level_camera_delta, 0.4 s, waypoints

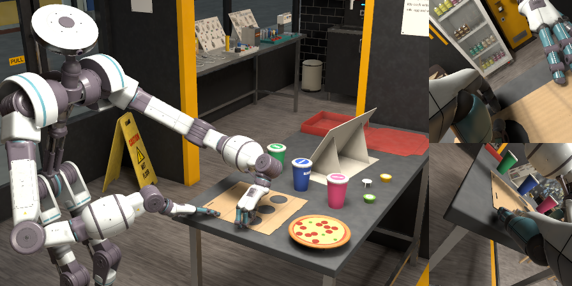R -115 1096 1790, 24 97 -4, 80 -18 57, 38, tips 72 128 92, 38 181 115, 6 192 122. L 105 1059 1776, -3 100 -2, 58 4 82, 4, tips 24 -42 133, 26 -77 135, 9 -55 85. Base. Camera 1878, -1 37 93, 100 2 0

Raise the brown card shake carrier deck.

R497511497497500506484t501500500i501487515m501489512 L501498499499501498496t502486493i502513493m500500495 B500500500
